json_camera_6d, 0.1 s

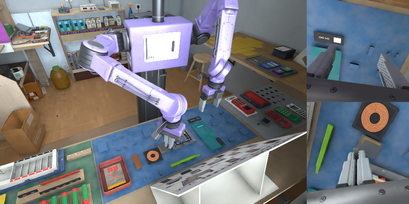R 66 172 693, 0 78 63, -86 -32 40, 7. L 279 21 847, -1 78 63, 92 -25 32, 82. Base. Camera 618, 0 -78 -62
{"right": {"position": [0.066, 0.172, 0.693], "rotation": [-0.511, 0.538, -0.670, -0.859, -0.323, 0.397], "gripper": 0.007}, "left": {"position": [0.279, 0.021, 0.847], "rotation": [-0.402, -0.576, 0.712, 0.916, -0.246, 0.319], "gripper": 0.082}, "base": [0.000, 0.000, 0.000]}

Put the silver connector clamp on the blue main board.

{"right": {"position": [0.084, 0.157, 0.712], "rotation": [-0.692, 0.452, -0.563, -0.722, -0.435, 0.538], "gripper": 0.007}, "left": {"position": [0.279, 0.021, 0.847], "rotation": [-0.402, -0.575, 0.712, 0.916, -0.245, 0.319], "gripper": 0.082}, "base": [0.000, 0.000, 0.000]}
